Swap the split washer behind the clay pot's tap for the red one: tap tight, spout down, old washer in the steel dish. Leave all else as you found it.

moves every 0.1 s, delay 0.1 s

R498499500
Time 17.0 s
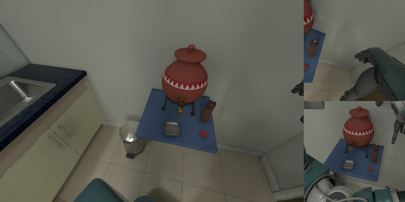C545 R594552301500600500557500582096t515488623i521606624m504606625r487607622l472604602e618538215

B498501505
B493505518
B486510535
R496499500 B480514551
B476517561
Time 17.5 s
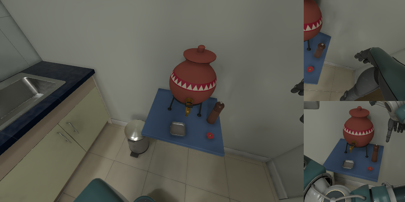C545 R593552301500600500557500582096t515488623i521606624m504606625r487607622l472604602e617538216

B473518567
B473518568
B475516564
B479514554
B484511540
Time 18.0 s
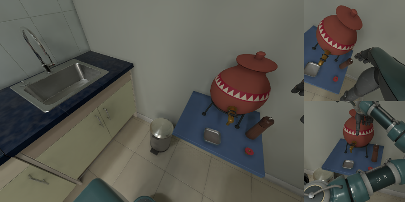C545 R594551301500600500557500582096t515488623i521606624m504606625r487607622l472604602e620538213

B491506524
hold
hold
hold
hold
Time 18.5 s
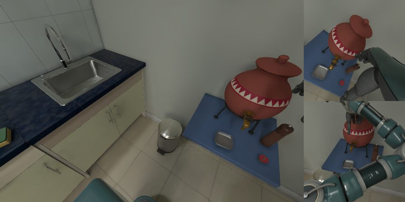C545 R595552301500600500557500582096t515488623i521606624m504606625r487607622l472604602e618538215

hold
hold
hold
hold
hold
Ri501500500r500495501
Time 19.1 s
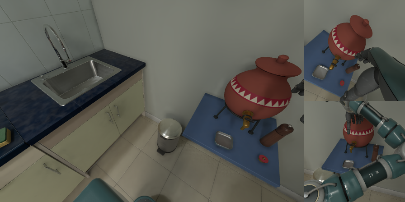C545 R594552301500600500557500582096t515488623i521606624m504606625r487607622l472604602e618538215

Rm501500500r500472499l501485506
Ri502500500m502500500r501440477l505454502
Rr502442452l507437477
Rr505467448l506453454
Rr503492468l504482458
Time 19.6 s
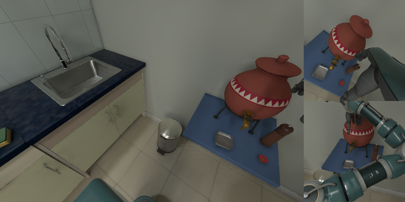C545 R594552301500600500557500582096t515488623i523605624m506606625r490542587l477546594e618538215

Rr500499492l500499479
Rr500500498l501500496
Rr499500498l501500497
R500503501500499498500
R503509502499496495500l500501498
R507518503499493492500
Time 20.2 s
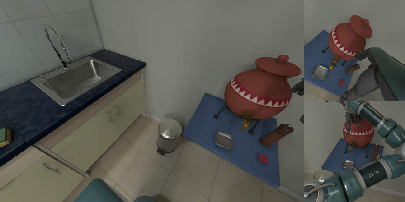C545 R594552301501600500556499583096t515488623i523606624m506606625r490540567l479538560e618538215

R511525504498490488500
R514533504497487484500e503520494
R515538504496483481500e503526493
R514543503495479478500e503529488
R512546501493476474500
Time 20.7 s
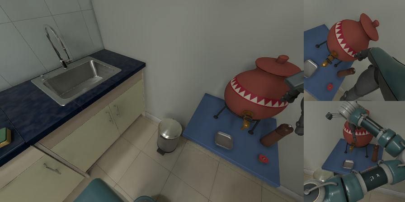C545 R602567303525597498537493593096t515488623i523606624m506606625r490540567l479539560e620547213

R510546499493474471500
R507540499496474471500
R506530501500476472500e498528476
R504520502504477473500e496526474
R499515501505477474500e495518471
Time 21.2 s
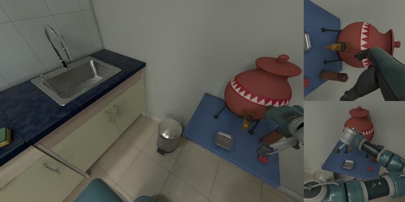C545 R610587305568573512489494599096t515488623i523606624m506606625r490540567l479539560e620559204

R491512498504476473500
R484511496503476473500
R479510494502476474500
R475509491501476475500
R472508490501478477500
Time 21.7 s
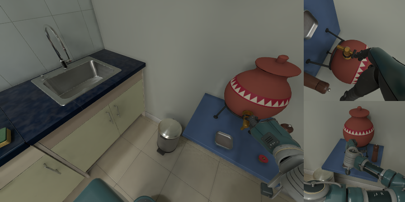C545 R605593305581533549447505585096t515488623i523606624m506606625r490540567l479539560e617566190

R471508489501479480500
R473507489501481483500
R475506488500484485500
R479505490500487488500
R483504493500490491500
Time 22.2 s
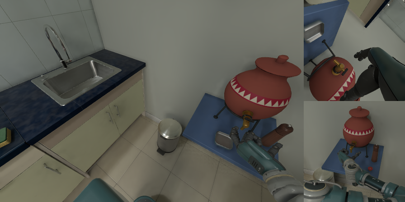C545 R591596301565505576426527561096t515488623i523606624m506606625r490540567l479539560e614565180

R489503495500494495500
R494501498
hold
R499499500500500500500
R499499500
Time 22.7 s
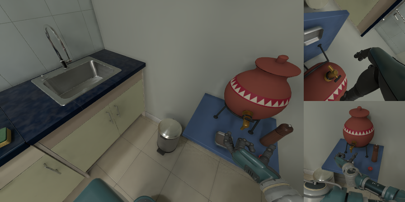C545 R586597299557500582423534553096t515488623i523606624m506606625r490540567l479539560e613565177

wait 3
R498499500
hold
R498499500
R498499500
hold
R498499500501500502500t500503501i500494501m500497500
R499500500508500511500t500509501i500488501m500491500
R500500500514501520500t500512501i501486501m500488500e493515488
R499501499516501524500t500512500i501488500m500488500
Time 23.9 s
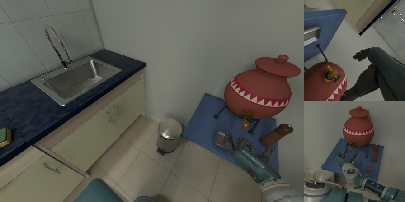C545 R586597299557500582421526555095t515491624i523599625m506603625r490540567l479539560e613566176

R499501499519501528500t500511500i500490500m500488500e491524493
R498500500522500530500t500506500i500496500m500490500
R498500500523500532500t500506500i500497500m500495500
R497499501526500537500t500505500m500499500
R497499501529501541500t500513500i499494500m500496500r500501498l500500498
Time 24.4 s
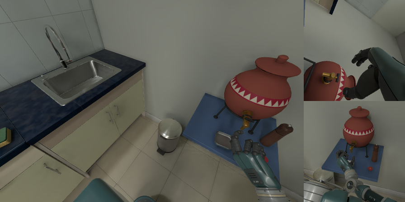C545 R586597299557500582423464553064t515506624i524585626m506586625r490540567l479539560e609578174

R497500500530501543500t500502500i500499500m500498500r500501499l501500500e488544519
R498500500530501543500t500498500i500501500m501499500l501500500
R499499501530501543500r500500501l500500501
R499499501530501543500m500501500
R498499500531501543500
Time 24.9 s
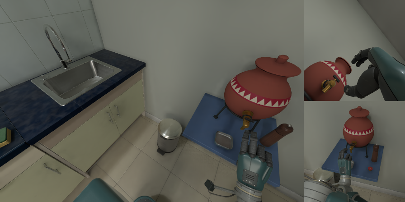C545 R586597299557500582480403514059t515510624i524584626m507584625r490540566l479539559e602602184

R499499501529501541500e472539525
R503502507521501531500
R508503513514500519500
R510504516510500514500
R510504517509500513500
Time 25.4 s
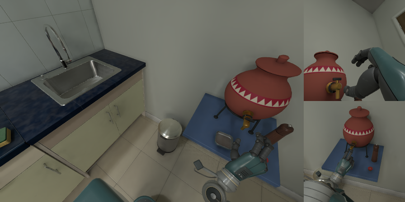C545 R588598301557499582540413472060t515509624i524584626m506584625r490540566l478539560e589619195

R509504517508500512500
R510504516508500512500
R509504514508500511500
R507503512507500510500
R503501507504500506500
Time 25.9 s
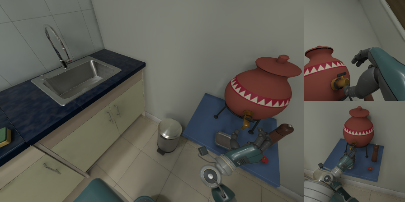C545 R594600310556499583558430459060t515509624i524584626m506584625r490540566l478539560e584625205

R500500502
hold
hold
R507499510e505496508
R514500518e506496515
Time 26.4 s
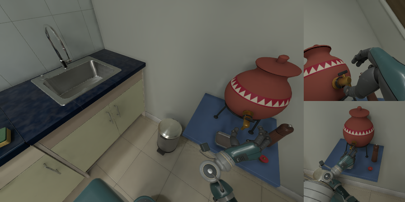C545 R595601312556499583562434457060t515509624i524584626m506584625r490540566l478539560e583626207

R514504513e504497509
R510508502e503498499
R508507495
R507505493
R508503493
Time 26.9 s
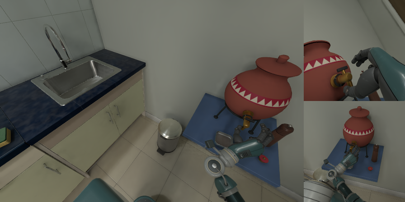C545 R601603316556499583562434457060t515509624i524584626m506584625r490540566l478539560e585624209

R509501493
R510499492t494504500
R511497492t491507500
R513490490t488511500
R515481488t487515500
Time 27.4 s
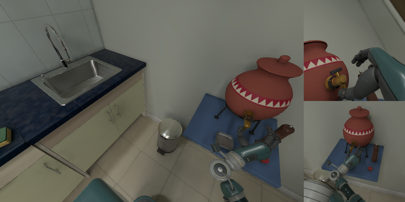C545 R606603313555499583563435457071t524498624i524584626m506584625r490540566l478539560e588622205

R511473491t486520500
R500472499t493517499e508493504
R488477507
R481483512t501506500
R477494514t504502500
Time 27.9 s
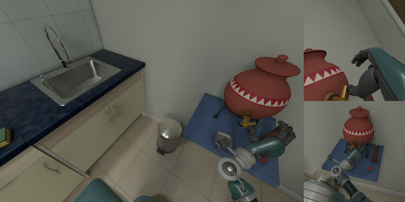C545 R606592312556500583562434457053t507517623i524584626m506584625r490540566l478539560e591619205

R477504514t506499501
R482515511t506495501
R489522507t505493501
R498526501t504491501e497502498
R506525495t502490500
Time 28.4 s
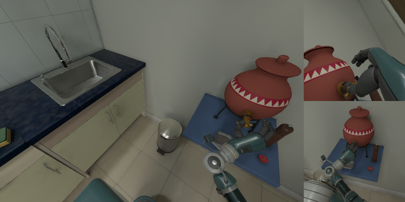C545 R598597317556499583562434457052t516517624i524584626m506584625r490540566l478539560e585624212

R514517489t500490500
R519509486t498490500
R520498485t496493500
R517488487t495497500
R511478491t495500500
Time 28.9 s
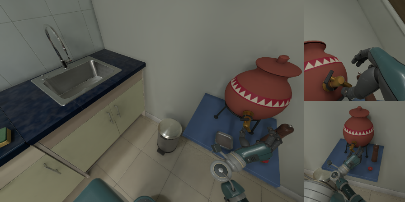C545 R607602311556499583562435457066t518504624i524584626m506584625r490540566l478539560e588622205

R503474496t495504500
R494474503t497506500e505496508
R486478509t499508500
R480487513t502509500
R477497514t505506500
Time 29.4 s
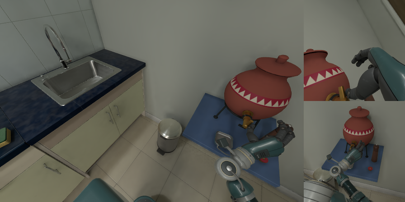C545 R605591312557499582562434457061t510508624i524584626m506584625r490540566l478539560e590619206

R479509513t505503500
R484518510t505500501
R492524505t503497501e493505503
R500526499t502495501e498502496
R510522492t500494500e503498489
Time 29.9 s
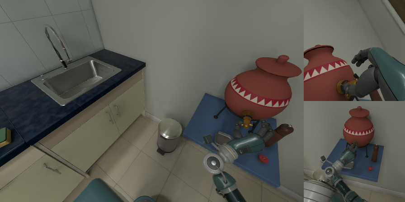C545 R598598317556499583562434457055t517514624i524584626m506584625r490540566l478539560e585624212

R516515488t498494500
R519504486t496494500
R519494485t495496500
R515484488
R509477493t495501500
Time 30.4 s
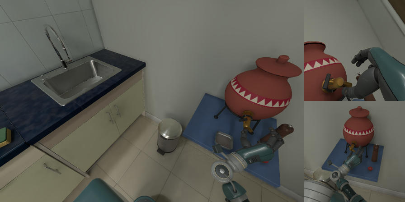C545 R607602311556499583562434457065t517505625i524584626m506584625r490540566l478539560e588621204

R500473499t496504500
R493475503t498506500e504497509
R493484504t501507500
R496494502t503507500
Rt504505500
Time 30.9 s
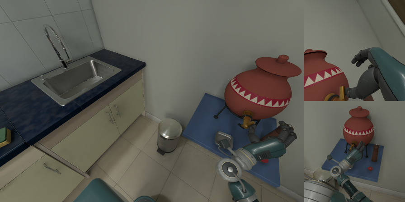C545 R607592311557500583562434457061t511508624i524584626m506584625r490540566l478539560e591619205

R498499500
R496501499501500501500t503504500i500498500m500497500
R484507494505500507500t503505500i500495500m500495500
R472516492509500512500t502505500m500495500
R469526502511500515500i500495500m500495500
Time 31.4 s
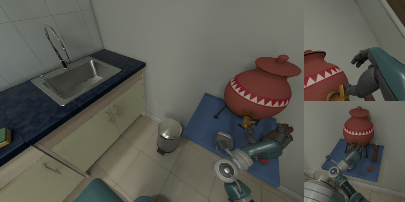C545 R603594309556499583566441454051t514515624i524581626m506581625r490540566l478539560e589620205

R475530514511500516500t500503500i500498500m500498500
R485520513514500521500t501514498i499493499m500493498r500500498l501500498e473516521
R494507505518500526500t500502500i500498500m500498500r500500499l501500500e478511516
R499500499520500529500t501510499i500493499m500493499r500500498l500500499e479510512
R499499499518500527500t500493501i501502500m500502501r500500501l500500501
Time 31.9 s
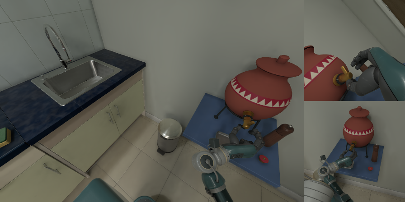C545 R595603313556499583581484444036t515523623i523575625m506575625r490540565l479539559e574630213

R499499500511500517500t500494501
R499499500504500506500
hold
hold
R506500510t500504500i500498500m500497500
